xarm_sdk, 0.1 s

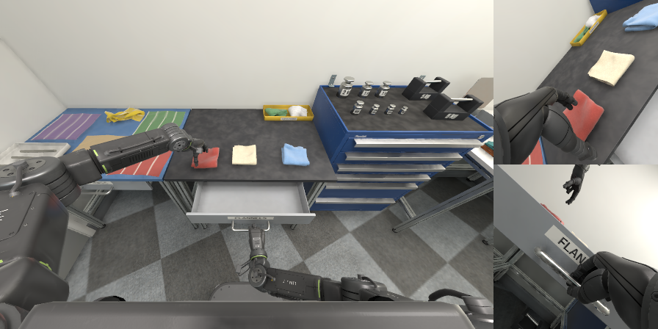R 377 -22 702, 64 4 -77, 77 5 64, 0, tips 12 34 104, 20 44 105, 5 40 104, -9 36 47, -18 35 42. L 612 198 922, -5 1 -100, -97 25 5, 74, tips 13 4 104, 20 -83 106, 5 -83 106, -8 -34 55, -18 -33 50. Base. Head 0 50. Camera 132 1 1447, 64 0 -77, 0 -100 0
right.set_servo_cartesian([377.1, -22.4, 702.2, 140.4, -0.2, 93.7])
right.set_gripper_position(0)
right.move_thumb(12.4, 34.4, 103.7)
right.move_index(20.0, 43.8, 105.0)
right.move_middle(5.1, 39.8, 103.8)
right.move_ring(-8.7, 35.9, 46.8)
right.move_little(-18.4, 35.0, 42.3)
left.set_servo_cartesian([611.9, 197.6, 922.3, 177.0, -0.1, -104.5])
left.set_gripper_position(784)
left.move_thumb(12.6, 4.3, 104.4)
left.move_index(19.8, -82.8, 105.5)
left.move_middle(5.3, -82.5, 105.6)
left.move_ring(-8.4, -33.7, 55.5)
left.move_little(-18.1, -33.1, 50.1)
base.move(0.0, 0.0, 0.0)
head.move(0.0, 50.0)

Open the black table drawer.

right.set_servo_cartesian([363.7, -22.7, 702.6, 141.1, -0.2, 94.3])
right.move_thumb(9.4, 50.3, 96.6)
right.move_index(17.8, 35.5, 101.5)
right.move_middle(4.4, 34.7, 100.6)
right.move_ring(-9.1, 35.3, 46.6)
right.move_little(-18.1, 35.0, 42.3)
left.set_servo_cartesian([611.5, 197.4, 922.8, 177.1, -0.1, -104.5])
left.set_gripper_position(792)
left.move_thumb(12.7, 4.3, 104.6)
left.move_index(19.8, -83.2, 105.6)
left.move_middle(5.3, -82.7, 105.6)
left.move_ring(-8.5, -33.8, 55.2)
left.move_little(-17.8, -33.2, 50.1)
base.move(-0.1, 0.0, 0.0)
